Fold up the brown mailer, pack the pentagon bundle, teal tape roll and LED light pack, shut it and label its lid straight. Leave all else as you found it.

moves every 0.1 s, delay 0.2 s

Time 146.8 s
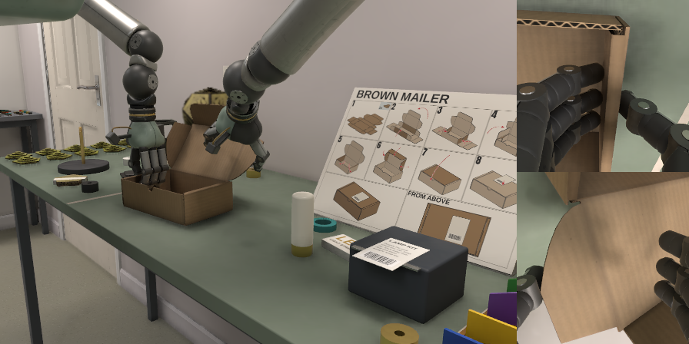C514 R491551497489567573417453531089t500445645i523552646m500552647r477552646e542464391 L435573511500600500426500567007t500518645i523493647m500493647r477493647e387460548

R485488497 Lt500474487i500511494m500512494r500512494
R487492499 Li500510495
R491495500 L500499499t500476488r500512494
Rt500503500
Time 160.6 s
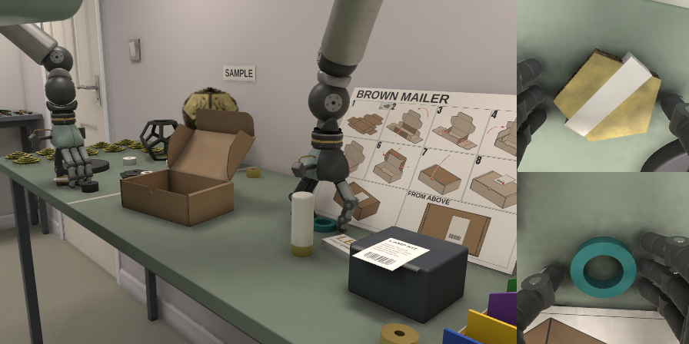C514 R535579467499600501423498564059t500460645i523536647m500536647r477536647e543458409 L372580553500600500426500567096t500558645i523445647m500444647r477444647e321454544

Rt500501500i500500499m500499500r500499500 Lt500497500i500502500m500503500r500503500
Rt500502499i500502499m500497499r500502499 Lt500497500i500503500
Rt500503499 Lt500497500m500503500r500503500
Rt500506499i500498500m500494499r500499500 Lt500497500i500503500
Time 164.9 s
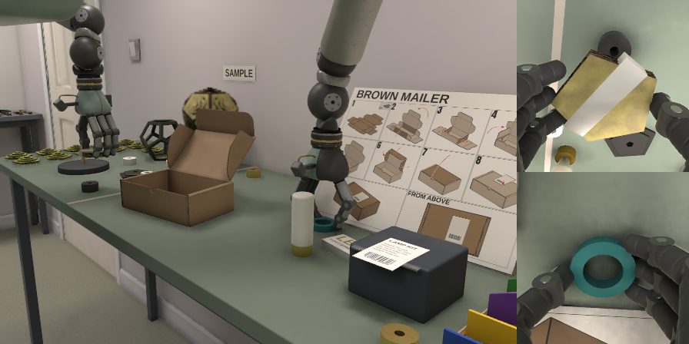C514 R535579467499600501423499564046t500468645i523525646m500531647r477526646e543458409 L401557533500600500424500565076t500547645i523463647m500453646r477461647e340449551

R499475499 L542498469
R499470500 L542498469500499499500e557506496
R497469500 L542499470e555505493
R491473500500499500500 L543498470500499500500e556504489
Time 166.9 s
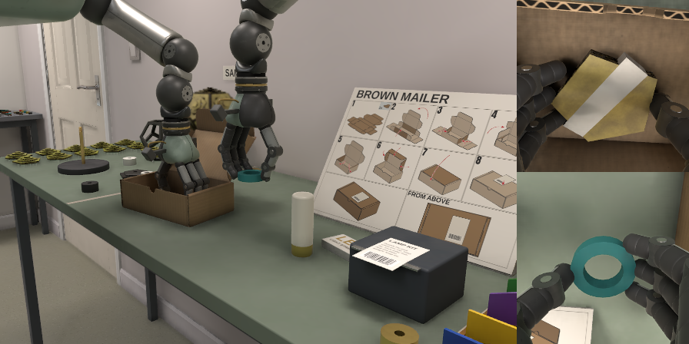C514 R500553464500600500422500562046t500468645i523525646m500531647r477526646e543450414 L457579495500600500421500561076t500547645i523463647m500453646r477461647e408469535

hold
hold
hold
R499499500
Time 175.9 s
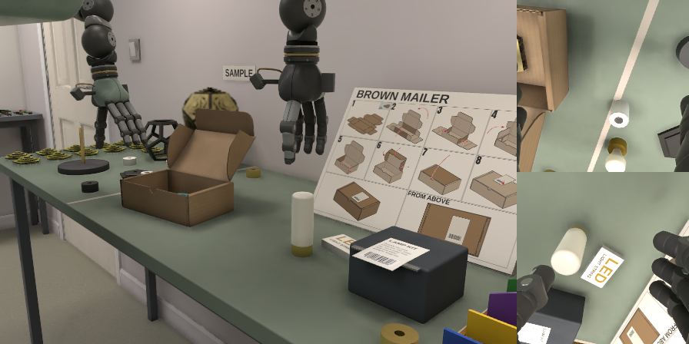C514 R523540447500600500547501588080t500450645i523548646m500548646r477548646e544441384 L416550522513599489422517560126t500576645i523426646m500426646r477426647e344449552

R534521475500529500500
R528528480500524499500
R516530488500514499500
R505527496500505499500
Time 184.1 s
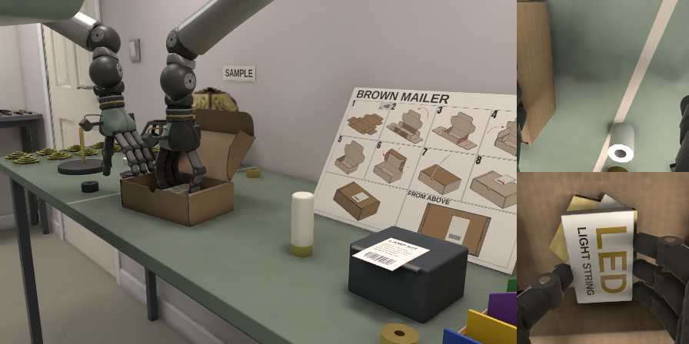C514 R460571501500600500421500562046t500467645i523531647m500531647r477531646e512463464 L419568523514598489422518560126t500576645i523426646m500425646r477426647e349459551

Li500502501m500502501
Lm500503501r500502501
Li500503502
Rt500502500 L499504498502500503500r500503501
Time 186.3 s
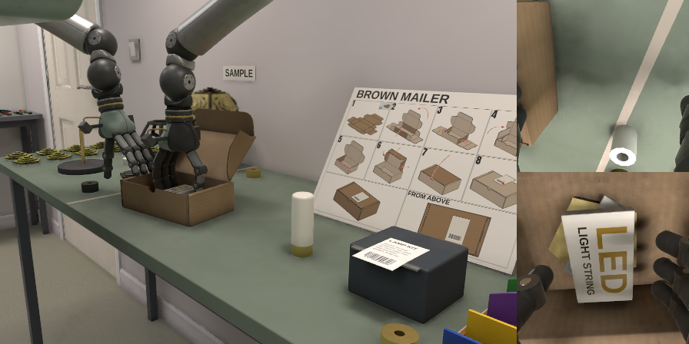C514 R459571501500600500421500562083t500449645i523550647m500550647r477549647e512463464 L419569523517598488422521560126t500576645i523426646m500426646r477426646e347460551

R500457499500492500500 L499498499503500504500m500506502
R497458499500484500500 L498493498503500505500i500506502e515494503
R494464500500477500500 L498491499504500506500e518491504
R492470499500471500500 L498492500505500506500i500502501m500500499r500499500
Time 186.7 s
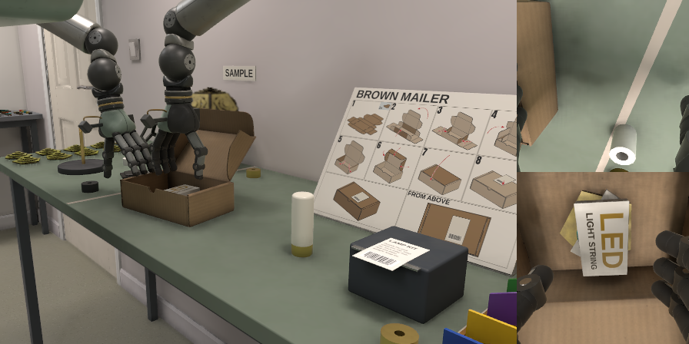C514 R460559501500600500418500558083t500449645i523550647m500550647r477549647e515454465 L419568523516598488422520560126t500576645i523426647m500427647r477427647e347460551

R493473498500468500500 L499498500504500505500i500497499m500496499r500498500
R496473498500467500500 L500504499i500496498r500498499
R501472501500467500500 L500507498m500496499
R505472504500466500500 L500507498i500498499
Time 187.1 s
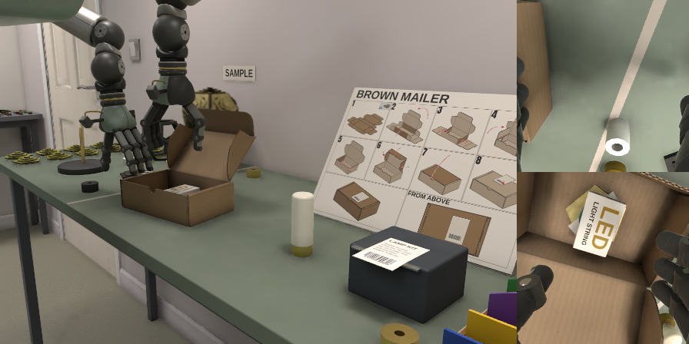C514 R457545501500600500402500520083t500449645i523550647m500550647r477549647e514443466 L418566523509599493421511561126t500576645i523430648m500430648r477427647e353457552

R509472508500467500500e499471497 L500507498r500499500
R512473510499468500500e500472496
R515473512500467500500
R519474515500468500500 Lr500501501
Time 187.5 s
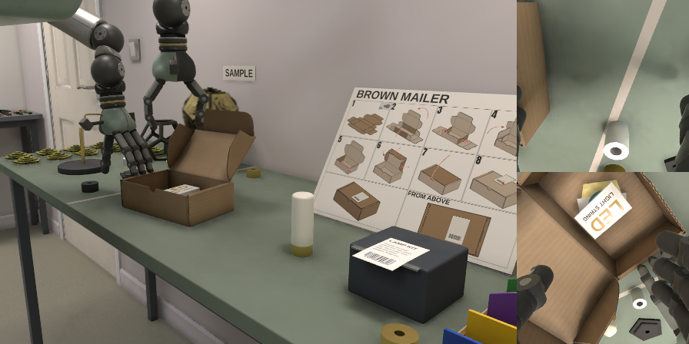C514 R458533503500600500405500470083t500449645i523550647m500550647r477549647e515432465 L418567523510599492421513561126t500576646i523425646m500425646r477425646e352458552

R526483525500476500500 Li500501501m500502501
R532494534500483500500 Li500502501r500502501
R533503537500487500500
R531511534500489499500e490504510 Lm500503501
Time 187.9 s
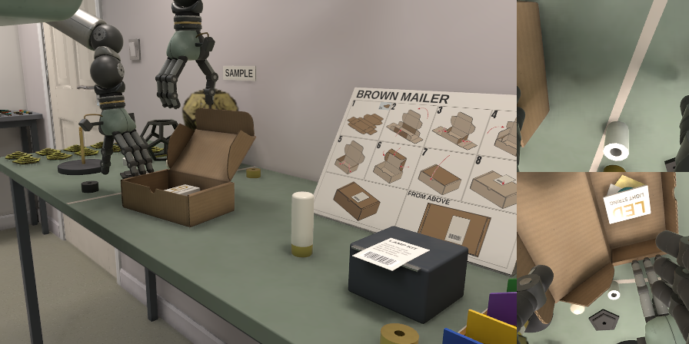C514 R466522511500600500427500432083t500449645i523550647m500550647r477549647e515423463 L418568523510599492421513560126t500576645i523424646m500425646r477425646e352458552

R519530519500493499500e492516511 Li500503501r500503501
R506547505e494528511
R500550497501500500500e497531508 Lm500503501
R499542497 Li500503501m500503501r500503500
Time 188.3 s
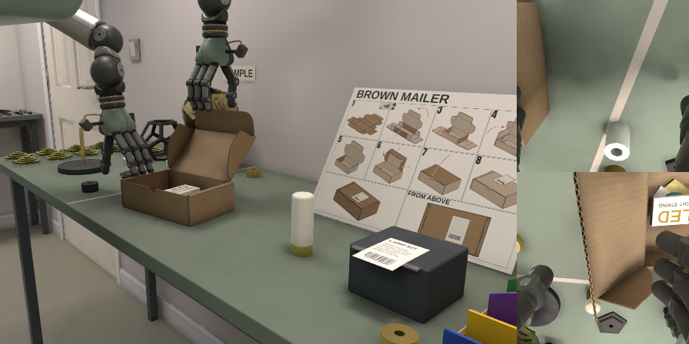C514 R478528525500600499439499421083t500449645i523550647m500550647r477549647e512426466 L418568523511599492422513561126t500576645i523425646m500425646r477425647e352458552

R500525497 Li500503501
R500508498 Li500503501m500503501
hold
Lr500502501
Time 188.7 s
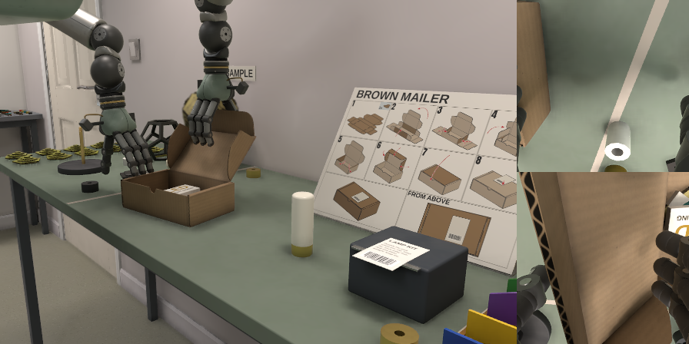C514 R478546525500600500439500421083t500449645i523550647m500550647r477549647e511437469 L418568523511599492422513561126t500576645i523425646m500426646r477426646e352458552

hold
Lr500502502
R501500498 Li500504502
R502500497
Lm500504502
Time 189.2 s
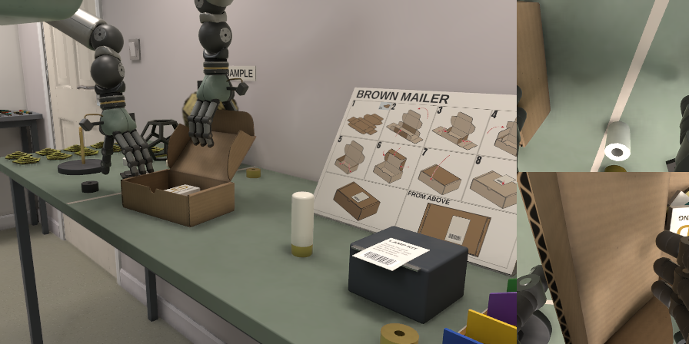C514 R478546525500600500439500421083t500449645i523550647m500550647r477549647e511437469 L418568523511599492422513561126t500576645i523425646m500426646r477426646e352458552

Lr500503501
hold
hold
R492499489 L500505498
R484497478499499501500 L500506498
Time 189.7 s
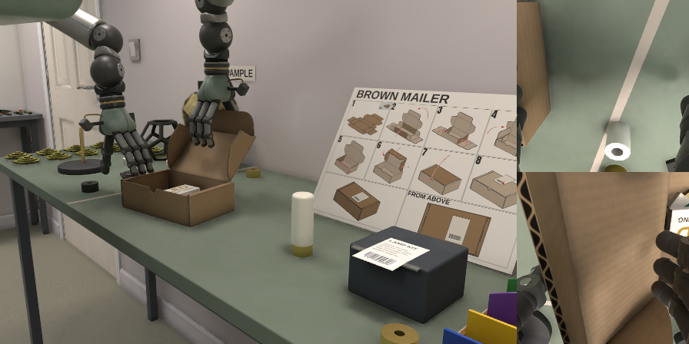C514 R478546525500600500439500421083t500449645i523550647m500550647r477549647e511437469 L418567523511599492422514560126t500576645i523426647m500426647r477426647e352458552

R481487473496499503500
R481476473493499506500 Li500505502
R480473472490500508500 Li500505501
R481475473487500509500
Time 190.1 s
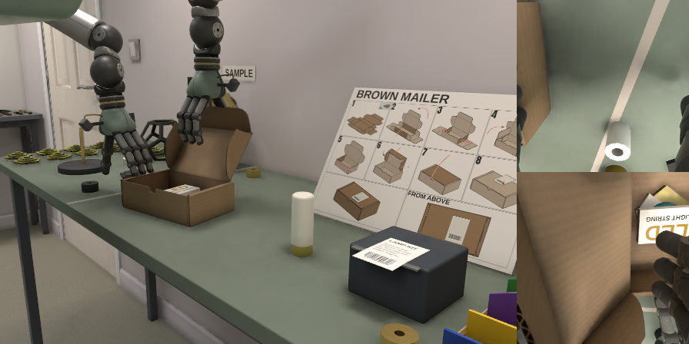C514 R472542516497600496439496421085t500447645i523550647m500550647r477549647e513435467 L418568523511599491422514561126t500576645i523426647m500426647r477426647e351458552

R481478473485500511500 L500506498
R480483472483500513500e499500501
R481491473481500515500t500502501e494507505
R483498476480500515500e489509510 Li500504502
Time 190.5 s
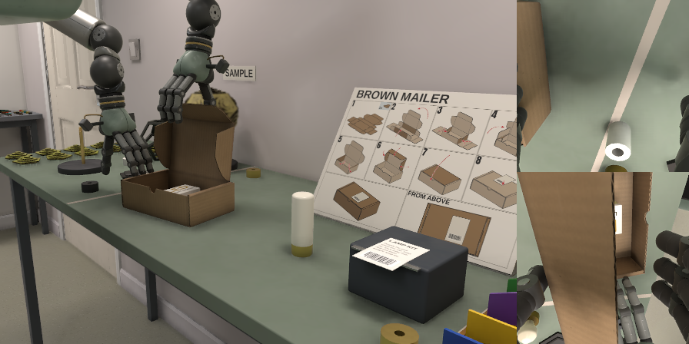C514 R462532504483596477442471424085t500447645i523550647m500550647r477549647e515432465 L418568523511599491422514561126t500576645i523426646m500426647r477426647e351458552

R488511483484500513500e486511512
R495522491489500509500
R500525496t500502500
R502521499
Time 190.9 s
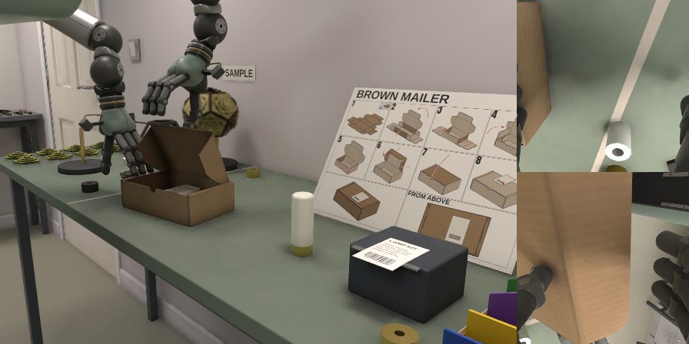C514 R456534495465582454451442435083t500449645i523550647m500550647r477550647e512435468 L418568523511599491422514561126t500576645i523426646m500426647r477426647e351458552

R502512500
R501504499t500499500
Rt500498500
Rt500497499
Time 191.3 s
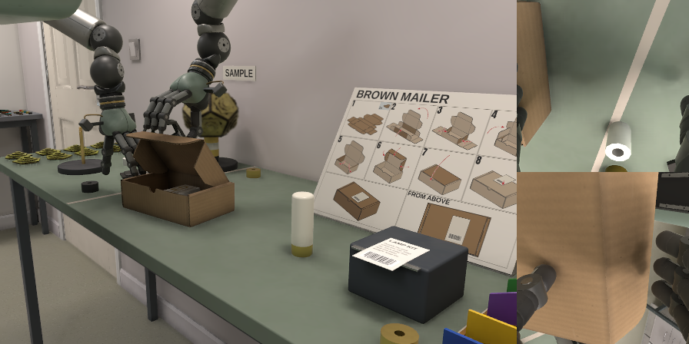C514 R456541495464580452452440436081t500451645i523550647m500550647r477550647e509441471 L418568523511599491422514561126t500576645i523426646m500426647r477426647e351458552

R501501499501500499500t500499500i500499500m500499500r500498500
R499505498509501493500t500503500i500495500m500495500r500495500 Li500504502m500503501
R497509496517502487500t500507500i500492500m500492500r500491500
R495510493522502483500t500510500i500489500m500489500r500489500
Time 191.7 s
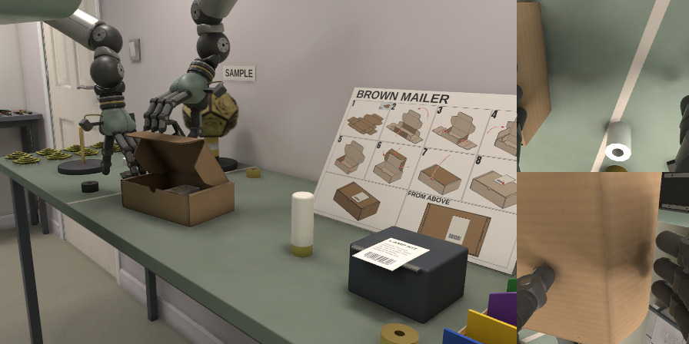C514 R456542496465582454450442435081t500451645i523550647m500549647r477549647e509441470 L418568523511599491422514561126t500576645i523426646m500426647r477426647e351458552

R494510492524501482500i500488500m500501500r500501500
R494509493524500482500t500502500i500502500r500503500 Lm500503501
R495509494522500483500t500499500i500499500m500499500r500498500 Lr500502500
R497511496519500485500e481499515
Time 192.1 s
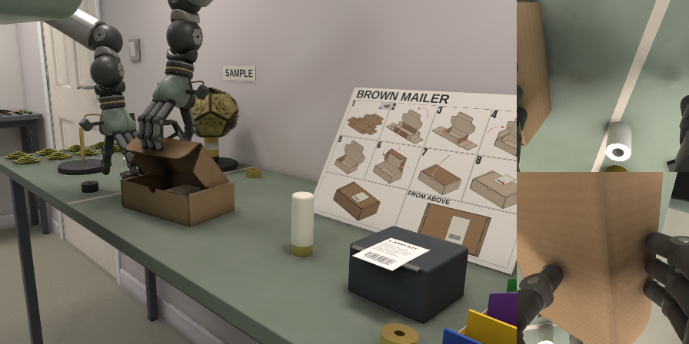C514 R454547493488598484439480423067t500458645i523541647m500543647r477543647e514439466 L419568523511599491422514561126t500576645i523426647m500426647r477426647e351458552

R499512498516500488500t500502500i500494500m500492500r500491500
R501511500512500491500r500493500 Lr500501501
R501509500508500494500t500504500i500495500m500494500r500494500
R501505501i500496500m500495500r500495500
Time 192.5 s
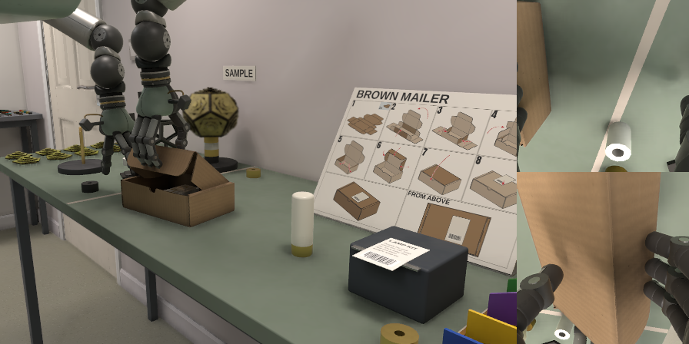C514 R453551492509599510439513422066t500458645i523541647m500542647r477541647e508439471 L418568523511599491422514561126t500576645i523426647m500426647r477426646e352458552

R502502501
Li500504501
hold
hold
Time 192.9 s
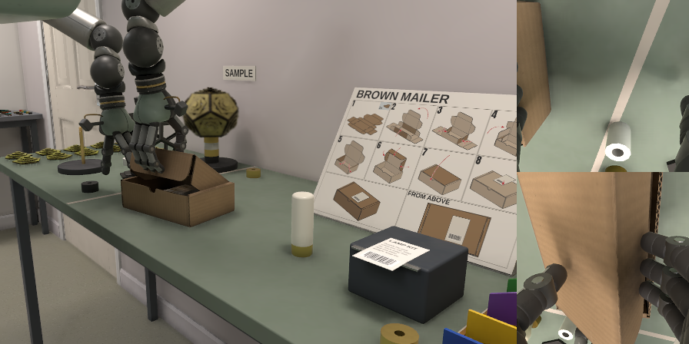C514 R453553492512598515439519423060t500461645i523538647m500538647r477538647e504441473 L418568523511599491422514561126t500576645i523426647m500426647r477426647e352458552

hold
hold
hold
Lr500501500
Li500504502
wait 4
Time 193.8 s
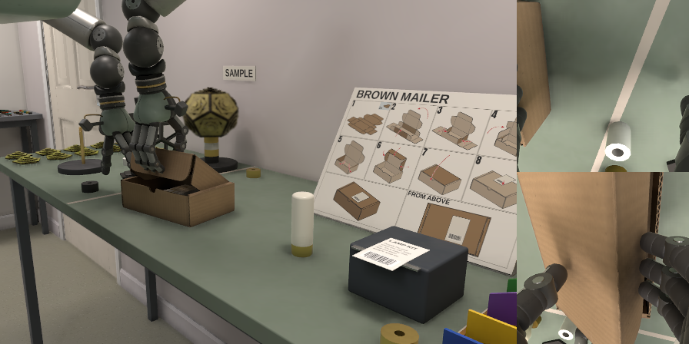C514 R453553492512598515439519423059t500461645i523537647m500538647r477538647e504441473 L418568523511599491422514561126t500576645i523426646m500426646r477426646e351458552

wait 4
Lr500501501
hold
hold
hold
Rt500504499i500495499m500495499r500494499 Li500505502
hold
Ri500496500
Rt500502500m500497500
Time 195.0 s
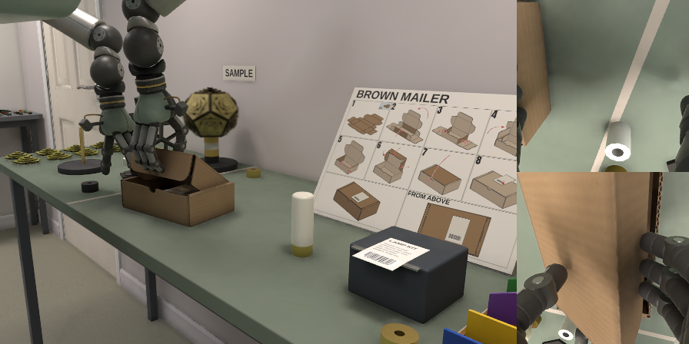C514 R453553492512598515439519423058t500461645i523537646m500537647r477537647e504441473 L418568523511599491422514561126t500576645i523426647m500426646r477426647e351458552

Rr500497500
hold
Lm500503502
hold
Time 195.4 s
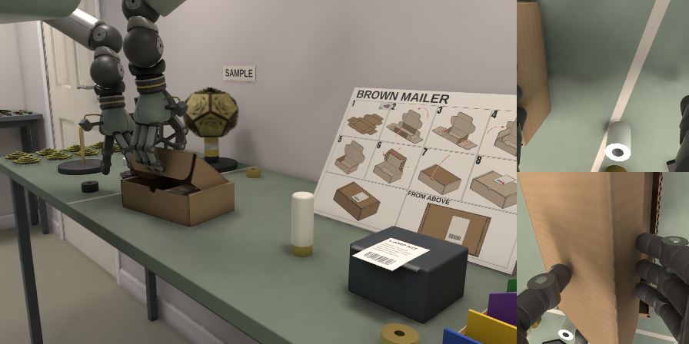C514 R453553492512598515439519423052t500465644i523534646m500534646r477534646e504441473 L418568523511599491422514561126t500576645i523426647m500426646r477426647e351458552

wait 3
Lm500503501
hold
Lr500501500
hold
hold
Li500505501m500503501
Lm500503500
hold
Lr500501500
Rt500503500i500496500m500495500r500495500
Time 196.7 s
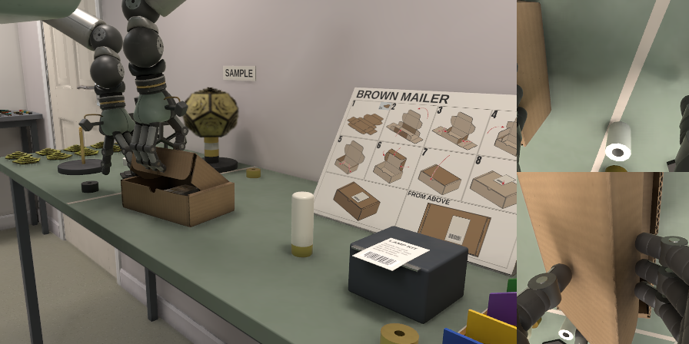C514 R453553492512598515439519423051t500465644i523534646m500534646r477534646e504441473 L418568523511599491422514561126t500576645i523426646m500426647r477426647e351458552

Li500505502
Ri500496500
R501502500 Lm500503502
R501507500499500502500t500501500i500499500m500499500r500499500
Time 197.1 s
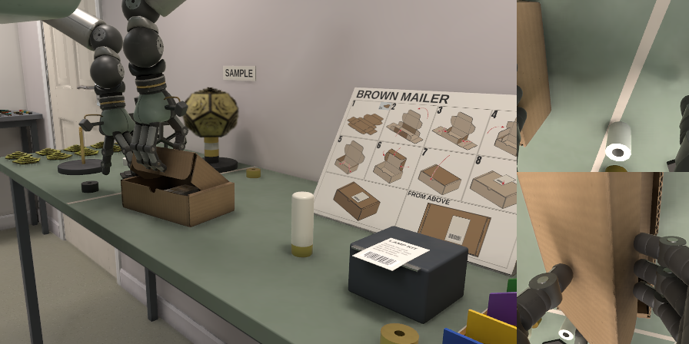C514 R453553492512598515439519423048t500466645i523532646m500532647r477532646e504441473 L419568523511599491422514561126t500576645i523426646m500426646r477426646e352458552

R501513500497500503500t500498500i500503500m500502500r500502500 Li500505503
R500514498498501501500t500496501i500504500m500504500r500504500
R498513496500501500500i500503500 Lr500501501
R498512496501500499500t500493502r500501500 Lr500500501
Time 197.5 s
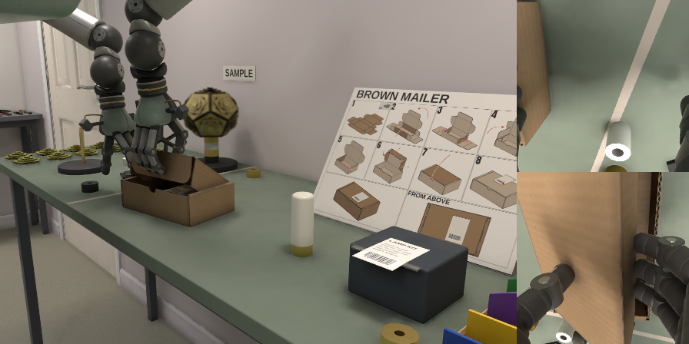C514 R453555492511599513439517423047t500468644i523533647m500533647r477533647e505443473 L418568523511599491422514560126t500576645i523426646m500426646r477426646e352458552

R499511497t500492502
R501507499500500500500r500498500
Rt500493501i500498500m500498499
Rt500493501m500497499r500497500
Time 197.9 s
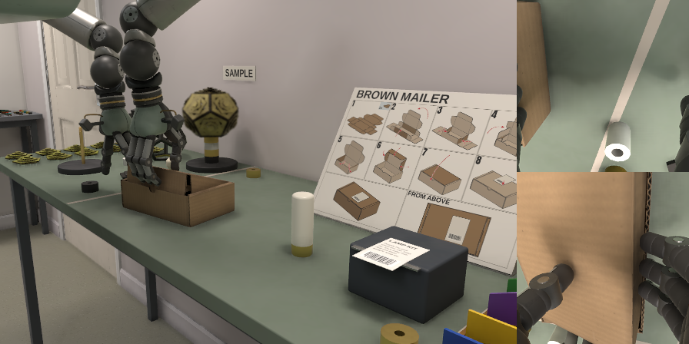C514 R452560491512598515439519423054t500466644i523537647m500537647r477537647e503447474 L418568523511599491422514560126t500576645i523426647m500426647r477426647e352458552

Rt500493501i500497500
R501501498t500491501i500500499m500499500r500499500 Lr500500499
R494499490501500500500t500488501i500503500m500503500r500503500
R488497482t500488500i500504500m500504500
R487500482496500503500 Li500506501
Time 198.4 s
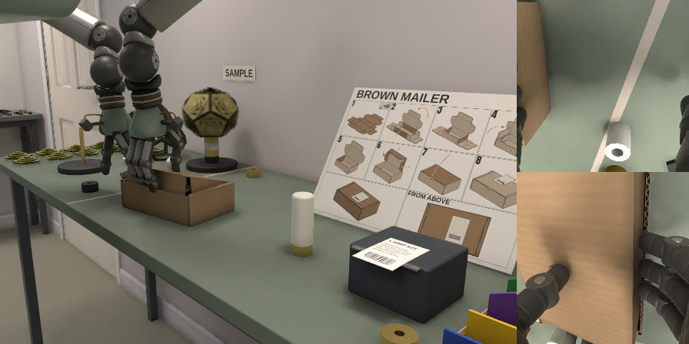C514 R451560490512598515439520423057t500462645i523536647m500536646r477536647e503447474 L418568523511599491422514560126t500576645i523426647m500426647r477426647e351458552

R491504487492500505500r500502500e505504497 Lm500504501
R496508492491500506500t500502499e510505494
R499509495492500506500t500506500e511505493 Lr500500501
R500509498494500505500t500508500 Lm500504502
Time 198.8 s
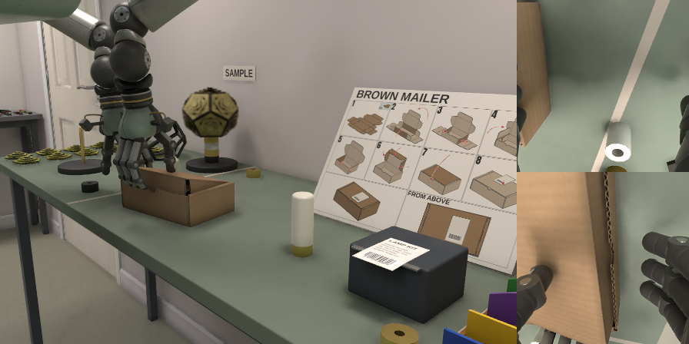C514 R447561484509599511438514423074t500448645i523540647m500540646r477539647e501449475 L419568523511599491422514561126t500576645i523426646m500426647r477426646e352458552

R501508499496500504500t500510500
R501505499497500503500t500510500 Li500506503
R501504498498500502500t500509500
Rt500510500
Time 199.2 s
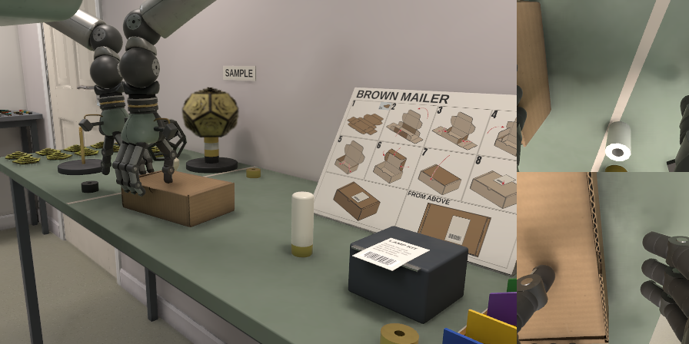C514 R446564483502600502438503422071t500451645i523540647m500540646r477540647e505451473 L418568523511599491422514560126t500576645i523426646m500426646r477426647e351458552

Rt500511500
hold
Rt500512501
R499502496t500507501i500498500m500498500r500498500 L500503498t500498500i500505501m500504501r500503500
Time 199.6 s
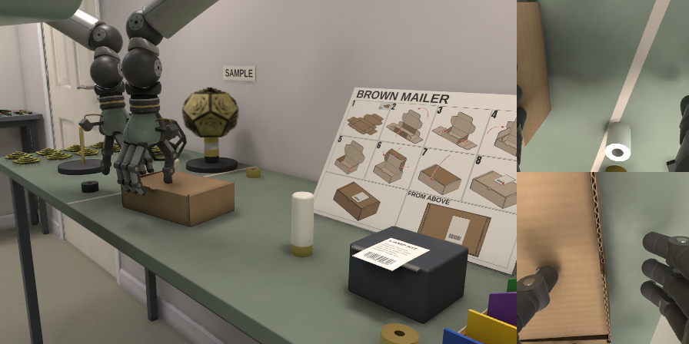C514 R446564484502600502438503422069t500454644i523540647m500540646r477540647e505451472 L418568523511599491422514560126t500576645i523426647m500426647r477426647e351458552

R500494496497501502500i500496500m500495500r500496500 L501494498t500494499i500506500m500506500r500506499
R503485496498504503500t500506500 L503484497504504503500t500491499i500509500m500509500r500509500
R510477495500511504500t500505500i500497500m500497500r500497500 L510476497504514502500t500490499i500509499m500510499r500510499
R517476490500519506500t500504500i500498500 L516474496503523502500t500490500i500510500m500510500r500510500
R522481486500525507500t500510499i500495499m500495500r500495499 L522476495503529502500t500493500i500504500m500504500r500505500e534481503
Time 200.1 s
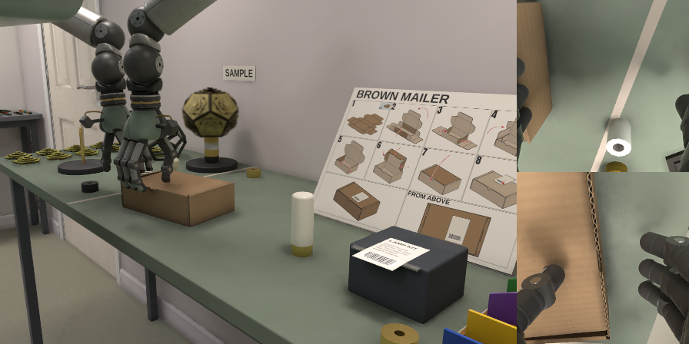C514 R447561483500600501436500423060t500459645i523537647m500537646r477537647e507449471 L419565523509599493423512562120t500570645i523432647m500432647r477432647e353457552

R525485485500528508500t500501500i500499500m500499500r500499500 L524479495504531501500t500496500i500499500m500499500r500501500
R526486486500530508500 L524481496503531501500t500498501i500504500m500504500r500504500
R525486486500530508500t500497500m500502500e536495450 L522482496503531501500t500504500i500501500m500501500r500502500
R524486486501529508500e532495446 L522481496503531501500t500501500i500503500m500503500
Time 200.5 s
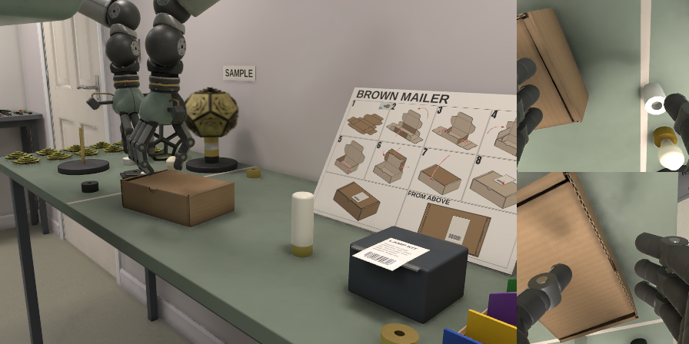C514 R455553478490600503414493450050t500466645i523534646m500533646r477534646e524445457 L428554522505600495454507588104t500561645i523439647m500439647r477440647e365449554

R524487485501529508500e530496442 L522481496503531501500t500497500i500502500r500502500
R525486485500531508500 L523481496503532501500t500486501i500507501m500507501r500507501
R525486485500531508500 L523482496503531501500t500499499i500500499m500501500r500499500
R525486485500530508500 L518486496502525501500t500498500i500501500m500501500r500500501e522485494
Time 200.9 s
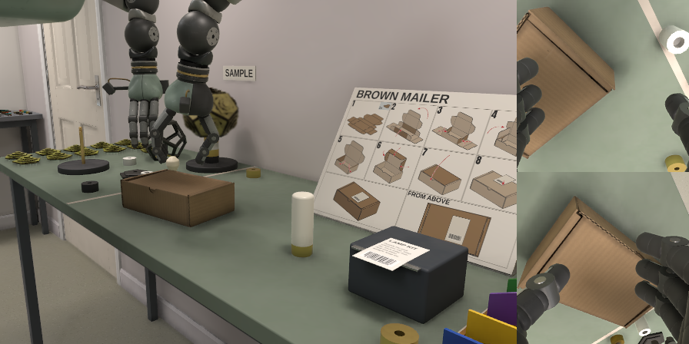C514 R466547473481598510402482493054t500463645i523535647m500535646r477535647e538443433 L438547521502600497500503600102t500562646i523442647m500442647r477442647e378443552

R524486486500530508500 L512490498501517500500t500504498i500497499m500497499r500496499e516488494
R523486486500530508500 L504494499501509500500t500502499i500498500
R523486486501530507500 Lt500502499
R523486486501529507500 L498500500
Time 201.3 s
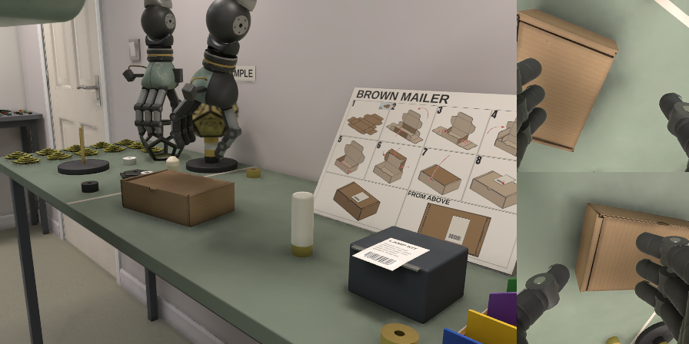C514 R478540467476595521412470537055t500463645i523535647m500535646r477535647e545442405 L446540520500600500537500593096t500558646i523444647m500444647r477443647e388436550

R522487487500528507500
R517490490500522506500
R511493493500515504500
R505497497500508502500
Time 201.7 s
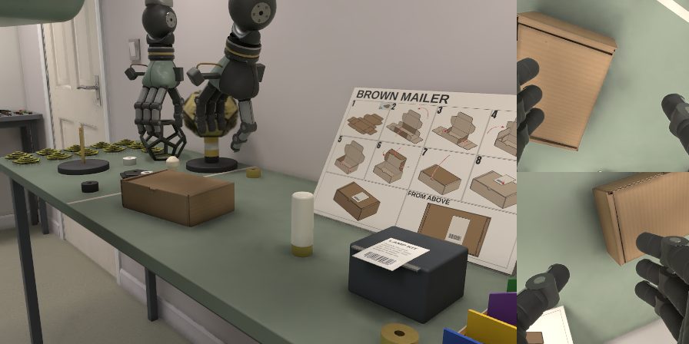C514 R488534461477592532441460570055t500463645i523535647m500535646r477535647e542443378 L446540520500600500539500592099t500559645i523442647m500442646r477442646e388435549

R500499499
hold
hold
hold
